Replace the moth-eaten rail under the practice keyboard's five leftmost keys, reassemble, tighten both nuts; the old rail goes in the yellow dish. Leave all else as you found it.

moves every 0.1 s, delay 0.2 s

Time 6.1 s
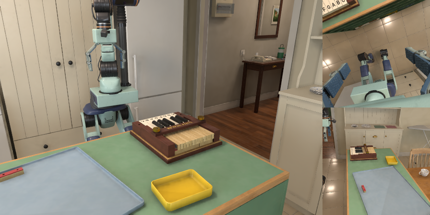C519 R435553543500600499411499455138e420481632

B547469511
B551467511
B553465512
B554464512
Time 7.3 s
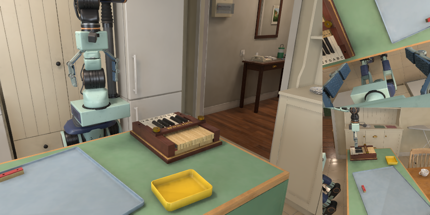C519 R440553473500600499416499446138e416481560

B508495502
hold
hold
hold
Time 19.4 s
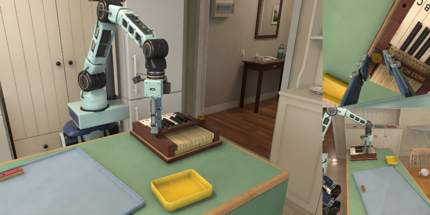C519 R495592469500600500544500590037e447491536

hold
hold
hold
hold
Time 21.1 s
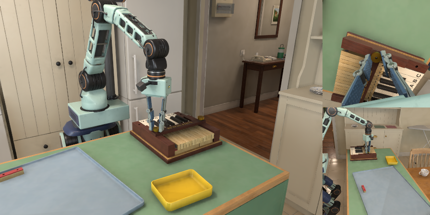C519 R495592469500600500404500527026e440491531

R499500499500440499500
R499500499500440499500
R499500499500440500500
R499500499501440500500
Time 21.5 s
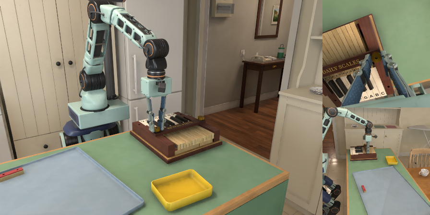C519 R495592469500600500419500442026e438491529

R499500499501439500500
R499500499501440500500
R499500499501441499500
R499500499501440500500
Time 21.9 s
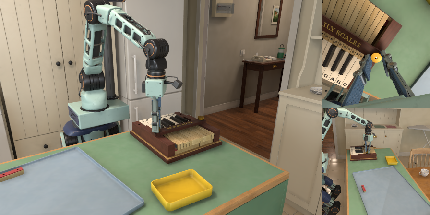C519 R495592469500600499496499400026e435491526

R500500499501440500500e490504488
R500500499501440500500
R500500499501440500500
R500500499500440500500
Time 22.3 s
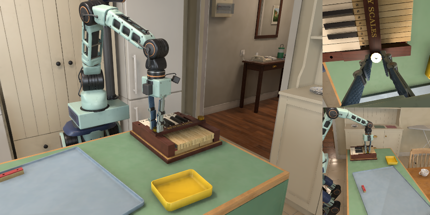C519 R495592469500600500582500442026e430492521

R500500499500440500500
R500500499500440500500
R500500499501439500500
R500499499501444500500
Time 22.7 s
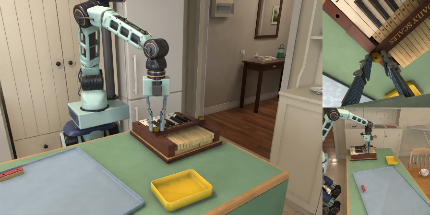C519 R495592469500600500599500517026e427494518

R500499499500465499500
R500499499500487499500
hold
hold
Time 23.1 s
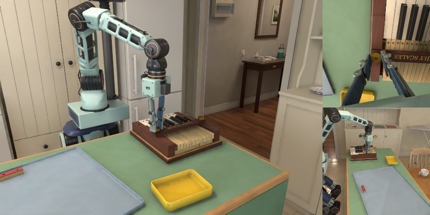C519 R495592469500600499559501581026e423496513

R500500499500502500511
R500500499500508500500
R500500500500528500500
R500500501500548500500
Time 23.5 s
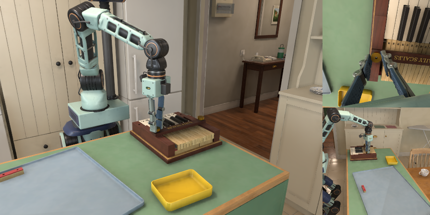C519 R495592469500600499560501580030e423496513

R500499500500558500500
R500500500500560500500
R500500500499560500500
R500500501499559500500
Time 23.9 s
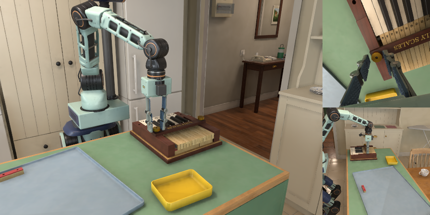C519 R495592469500600500595500532038e426494517

R500500500500560500500
R500500500500560501500
R500500500500561501500
R500499501500560500500
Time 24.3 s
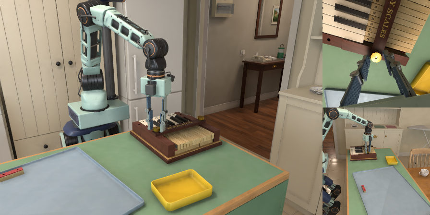C519 R495592469500600500578500437038e431492522

R500500500500560500500
R500500500500560501500
R500500500500559501500
R500500500499560501500
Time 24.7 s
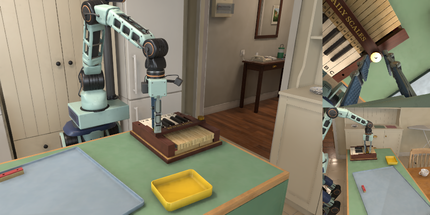C519 R495592469500600500500500400038e435491526

R500500500499559501500
R500500500500560500500
R500500500500560500500
R500500500500560500500
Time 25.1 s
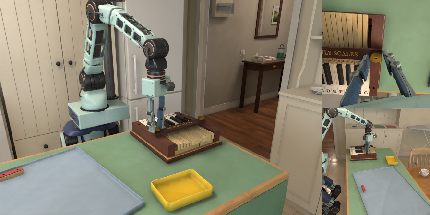C519 R495592469500600500422500437038e438491529

R500500500500559501500
R500500500500559501500
R500500500499561501500e504500505
R500500500499560500500
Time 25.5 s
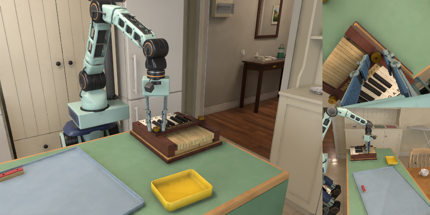C519 R494592469500600500402500521038e441491531

R499500500499559500500
R500500500500559500500
R500500500500560501500
R500500500500560501500
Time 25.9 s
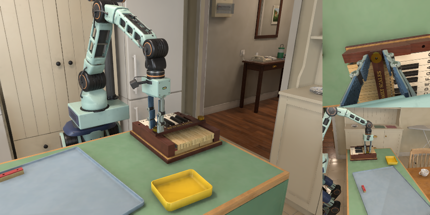C519 R494592469500600500445500584038e442491533

R501500500500561500500
R500500500500555500479
R500500500500535500500
hold
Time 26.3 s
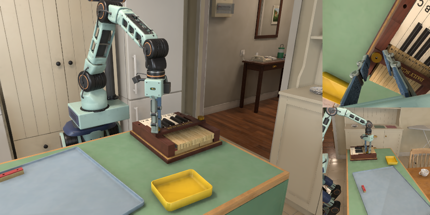C519 R495592469500600500532500595038e446491536

hold
R499500499500500501500
hold
hold
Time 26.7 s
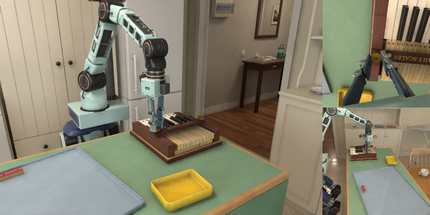C519 R495592469500600500559499581027e447491537

hold
R499500500499475500500
R499500500499450499500
R499500499500440499500
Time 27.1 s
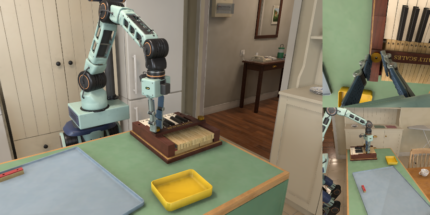C519 R495592469500600501556500583026e447491536

R499500499500439500500
R499500500500440500500
R499500500500439500500
R499500500500439500500
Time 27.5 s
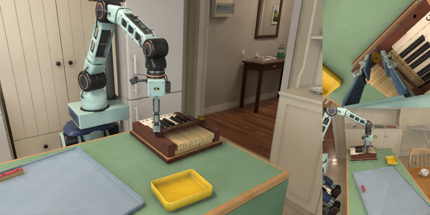C519 R495592469500600500483500599026e444491535

R499500500500439499500
R499500500501439499500
R499500500501439500500
R499500500500440500500
